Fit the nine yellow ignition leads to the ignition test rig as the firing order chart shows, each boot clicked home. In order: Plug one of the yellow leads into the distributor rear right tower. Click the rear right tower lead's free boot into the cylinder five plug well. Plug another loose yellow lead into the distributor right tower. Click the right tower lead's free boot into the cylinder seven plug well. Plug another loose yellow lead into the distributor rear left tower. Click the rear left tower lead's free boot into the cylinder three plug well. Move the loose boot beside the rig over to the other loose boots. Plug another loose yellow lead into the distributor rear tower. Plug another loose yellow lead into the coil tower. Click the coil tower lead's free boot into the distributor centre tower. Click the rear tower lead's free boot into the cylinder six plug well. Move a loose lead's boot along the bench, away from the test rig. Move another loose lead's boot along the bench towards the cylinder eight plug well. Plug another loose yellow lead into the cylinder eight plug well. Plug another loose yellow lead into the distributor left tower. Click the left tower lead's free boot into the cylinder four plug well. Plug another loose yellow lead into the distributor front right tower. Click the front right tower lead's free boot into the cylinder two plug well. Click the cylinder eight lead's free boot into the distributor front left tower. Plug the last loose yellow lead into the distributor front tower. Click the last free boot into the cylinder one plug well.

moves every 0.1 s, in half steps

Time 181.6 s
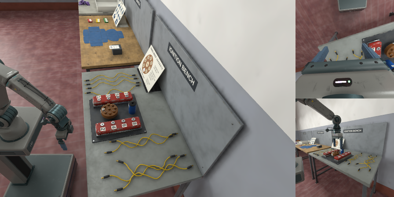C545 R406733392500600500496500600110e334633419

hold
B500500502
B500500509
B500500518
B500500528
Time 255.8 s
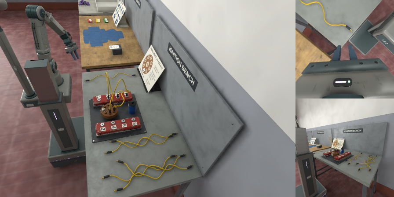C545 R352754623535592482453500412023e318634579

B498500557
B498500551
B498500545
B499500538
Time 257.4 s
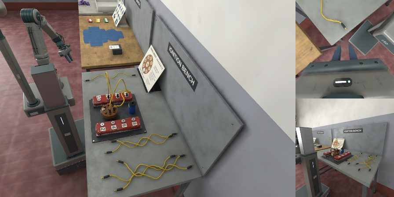C545 R346754609537592488468500405023e317634561

B450501479
B445501478
B441501477
R501500498 B438501473
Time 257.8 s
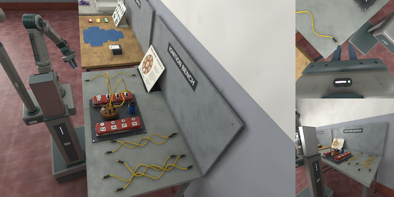C545 R362754586536592485461500408023e330634541

B434502472
B431502471
B429502471
B428502471
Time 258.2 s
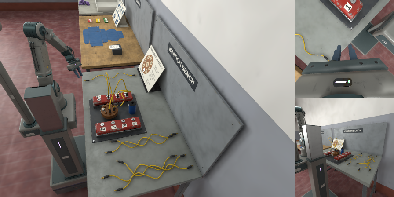C545 R380754555535592482453500412023e344634514

B428502470
B428502471
B428502471
B430502471
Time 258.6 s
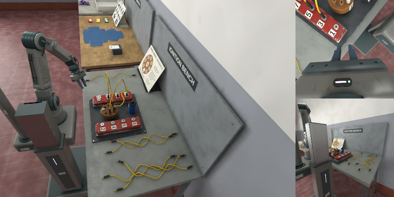C545 R396754522533592479446500416023e356634484

B432502472
B434502473
B438502475
B442502477
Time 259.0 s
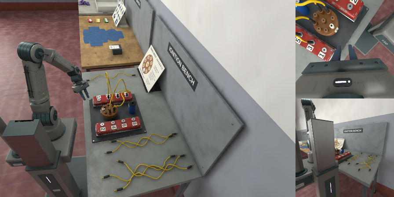C545 R407754491531592476439500421023e364634456

B446501479
B451501481
B457501482
B463501484
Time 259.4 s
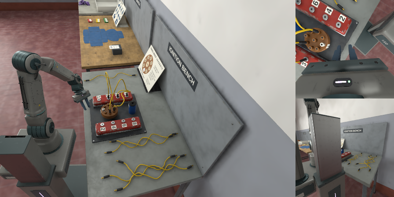C545 R414754468530592474434500425023e369634434

B469501488
R499500502 B475501491
B482500494
B489500496
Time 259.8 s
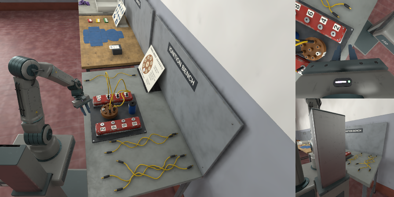C545 R416754457529592474432500426023e371634423

hold
hold
hold
R528504486509498509500 B500500500
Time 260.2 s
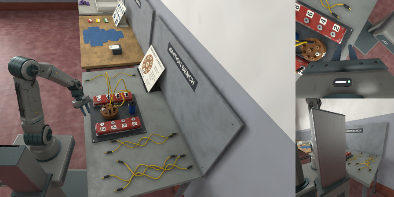C545 R417754457528592474433500426023e371634422

R558510469518496519500
R586514460523502526500
R599518461526508529500
R604518464528510530500
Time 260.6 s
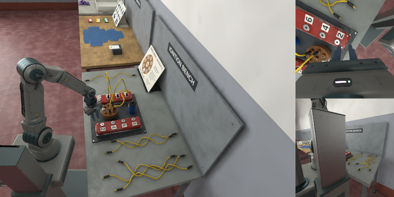C545 R435757448508599491430500429023e381634419

R603518466529512528500
R601524467531506529500e601530511
R595528466532494532500e617542505
R580534464533470535500e630554495
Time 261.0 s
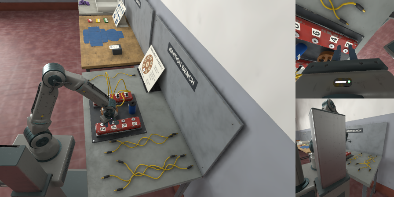C545 R456763441485598513431499428023e403640420

R560542464531446538500
R535550467525428538500
R514554474517420534500e610584491
R505564480511430529500e596582482
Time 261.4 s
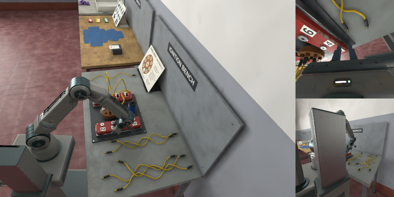C545 R463774434451587511477499403023e430657419

R504574486507448523500e583582481
R503572493502470514500e563568482
R499558497500488504500e541546481
R498534499e522524486
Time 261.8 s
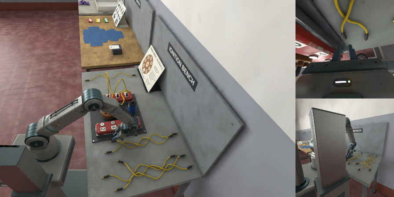C545 R463788433442581502497500400023e445671414

R500514500
R500502500500500500500
hold
R500500500500500500506
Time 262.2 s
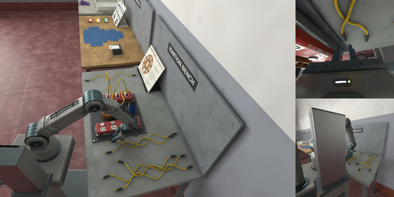C545 R463788433442581502497500400023e446673414

R496510500499502497500e503502493
R491524500501504494500e506504483
R494530499e511510481
R496528500e513516486
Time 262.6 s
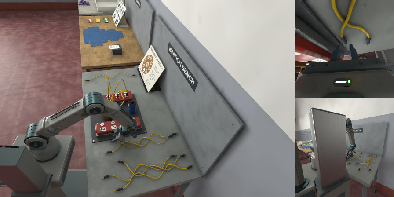C545 R462793433444583503495500400029e447674411

R499528502e514518489
R500526500e514518489
R500518500e510512492
Re503504497
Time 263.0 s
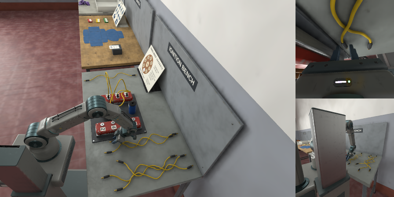C545 R462798433444583503495500400029e450678409

hold
hold
R499500493
R500500487e502498481
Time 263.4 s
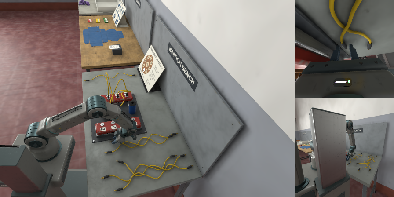C545 R462798433444583503495500400029e450678409

R500500489e504502477
R500504496e506504483
R499512502e508510488
R500516500e509514489
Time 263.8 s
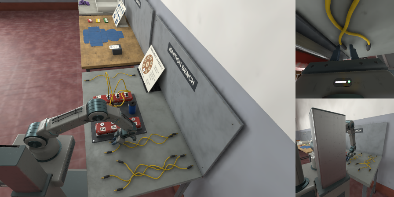C545 R462799431444583503495500400029e451679405

R500512500e506510492
hold
hold
R504500500
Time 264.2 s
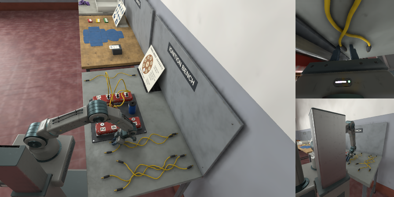C545 R462801431444583503495500400029e452680404

R506500501
R504500500
hold
hold
R501500498499500497470
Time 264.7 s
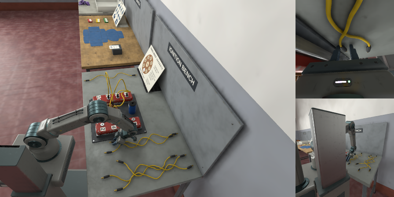C545 R463801431444583503495500400029e452681404

hold
R499500502500500500500
hold
R501494498
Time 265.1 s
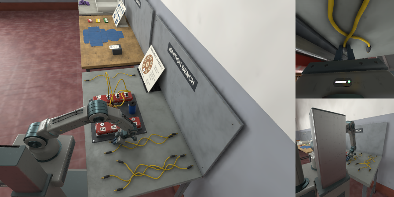C545 R463801431445583503495500400014e452680404

R501470492500494500500e492482479
R502446481501484498500e484466468
R503440460500468496500e480460462
R505452441501452494500e483468455
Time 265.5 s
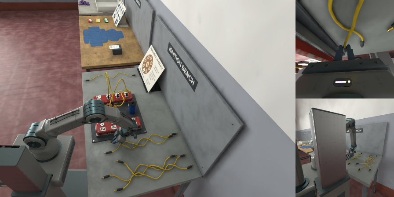C545 R463791426447584496508500400014e449674398

R508474425501440492500e490482445
R509492416501432492500e494492436
R509506418503434493500e499504429
R509516427505442494500e501512430
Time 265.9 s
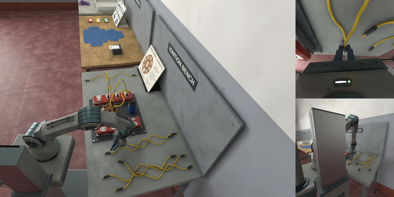C545 R465789409459587474553500415014e448672384

R508532449502458495500e509526447
R504544471502476496500e517538464
R501548487501488498500e521544474
R499542493e517536486
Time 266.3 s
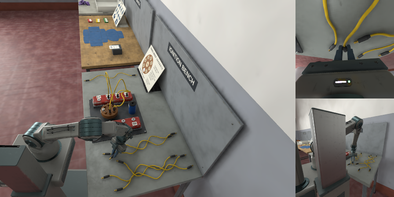C545 R466797401467589467571500429014e451679375

R499524497500498500500
hold
R499500502501500498500
R500500500
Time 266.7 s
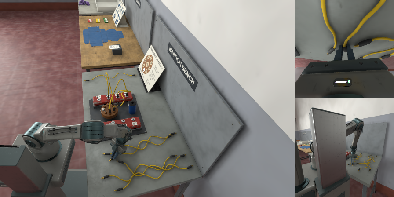C545 R466800401468589467571500430014e452681375

hold
R500502500500500500510
hold
hold
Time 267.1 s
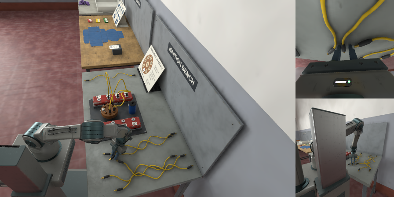C545 R466800401468589467571500430024e452682375

hold
R500492500
R500470500
R499446502499502502500
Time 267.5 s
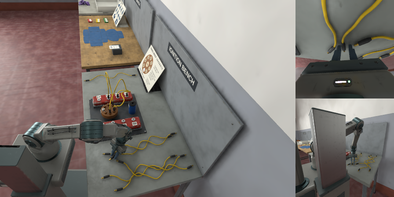C545 R466798401468589467571500430024e451679374

R492434507498512504500
R483440514496528505500
R467462529492554512500
R459486541490570517500
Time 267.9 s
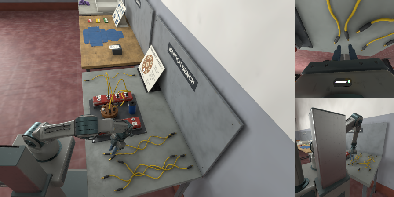C545 R462786405458586473554500416024e447673374

R464510536493562516500e515528491
R474520523495544511500
R486514511499522506500
hold
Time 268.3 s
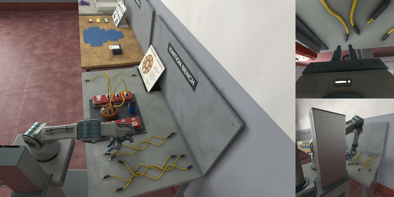C545 R457788410443581487523500403024e449678373

hold
R498504499499502502500
R494520493499512506500
R489538486499522513500
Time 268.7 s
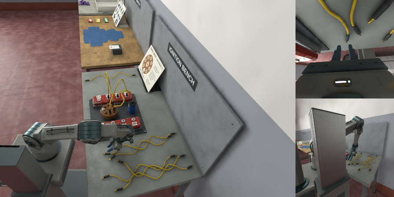C545 R456790410441580489519500402024e450680372

R490544484499524513500
R491540487498518510500
R494534493498510505500
R497528497499504502500
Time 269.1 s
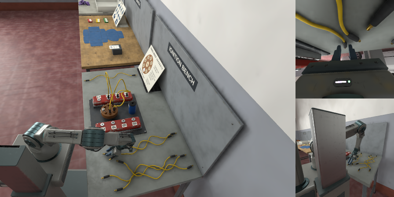C545 R454799407434575496505500400024e454688369

R500516500
hold
hold
R500502500501500498476
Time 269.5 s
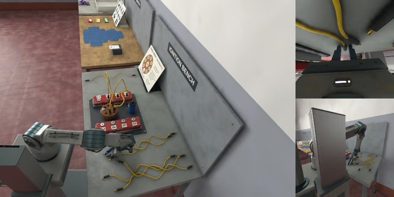C545 R454801407434575497505500400024e454690369

hold
hold
hold
R499488502
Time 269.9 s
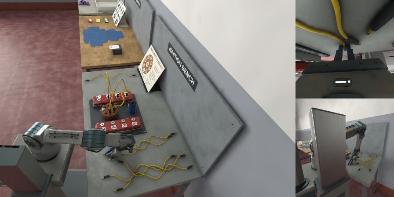C545 R454800407434575497505500400014e454689369

R499460502
R498438504501502498500
R493428510500502496500
R485424528500510485500
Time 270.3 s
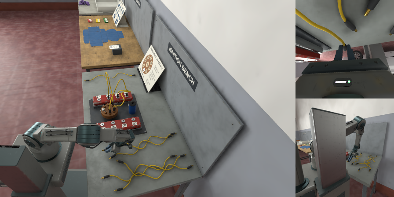C545 R453787409437578498503500400014e449680368

R471420555501520470500
R459424576498530457500
R452434590495536449500
R453444599490536445500
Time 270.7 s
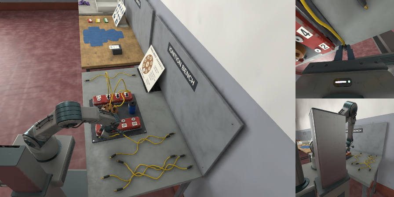C545 R446774423462592506483499401014e430654376

R453454604487530441500e381402613
R456462607484516442500e395432610
R461470605484504444500e421460600
R466476603485492445500e451484590
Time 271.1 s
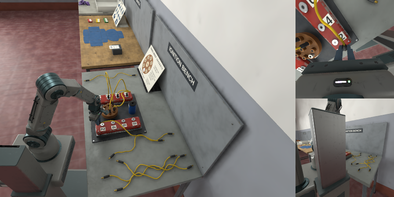C545 R437765446506600497470499405014e408638399

R473482604487478446500e478502582
R479488605490468445500e493514587
R490494610495454438500e497524598
R502500617500444436500e504534603
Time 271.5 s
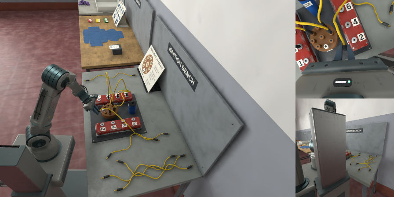C545 R432762472553585500500500400014e406641418

R520508617506446443500e519548599
R541514604509456451500e530554584
R556512574508472468500e533546552
R563508544505486485500e533530519
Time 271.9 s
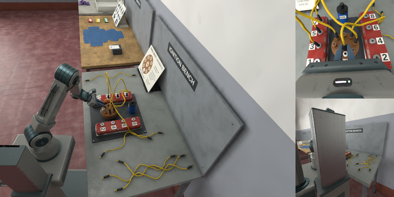C545 R439764491572567520526500404014e411651436

R572504526e530520501
R572504520e527516495
R565502516e522512495
R554500511e521512497
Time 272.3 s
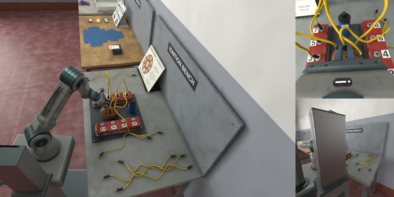C545 R455765497573565522528500404014e417654435

R532500506501500498500
hold
R502500501
hold
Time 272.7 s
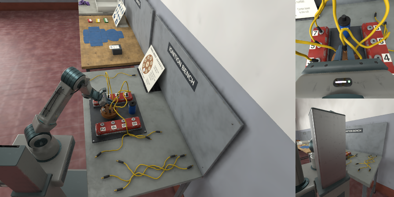C545 R458765497573564522528500404014e418655435

hold
R508512501501500498500
R513522501500500496500
R511526500
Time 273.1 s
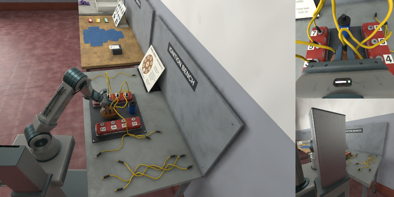C545 R459767497574563522528500404014e420657437

R504522500
hold
R502508501
hold
hold
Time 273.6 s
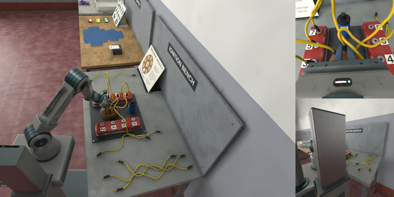C545 R459770497575563522528500404014e421659438

R502516501
R502526501500500504500
R502530501
R502530501499498506500
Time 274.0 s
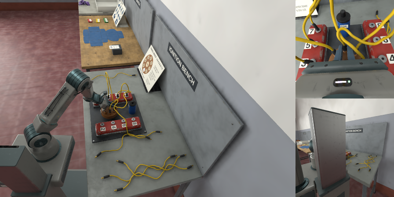C545 R459772497575563522528500404014e422661440

R502526501498500504500
R502524501499500502500
hold
hold
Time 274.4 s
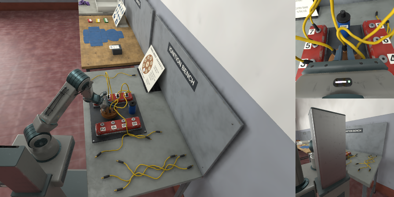C545 R459772497576561522528500404014e422662440

R502512501
R502500501
R502498501
hold
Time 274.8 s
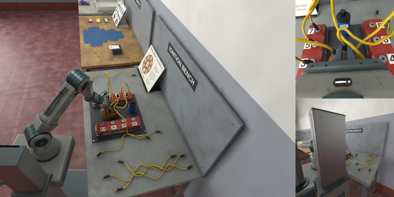C545 R460772497574563522528500404014e422661439

R500498500
hold
R500498500500500500510
hold
hold
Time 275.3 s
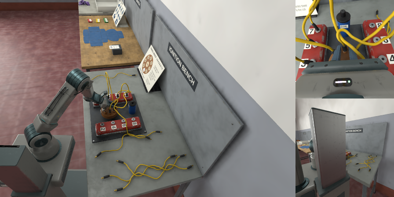C545 R460772497574563522528500404024e422660439

hold
R496498498
R483480494e490484489
R465460491e474466479
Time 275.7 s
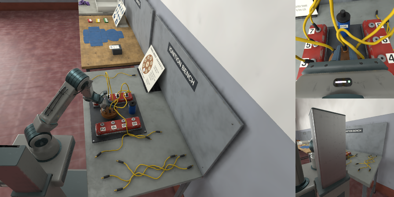C545 R458770497574563522528500404024e421659438

R455448482499502502500e461456474
R457446469498510505500
R467442443497528516500
R479442416496548529500
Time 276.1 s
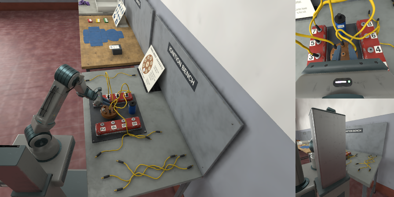C545 R449759490572568514519501402023e411648431

R502448398498566539500e469452424
R527460396503576547500
R556474405509582548500
R572480419517586545500
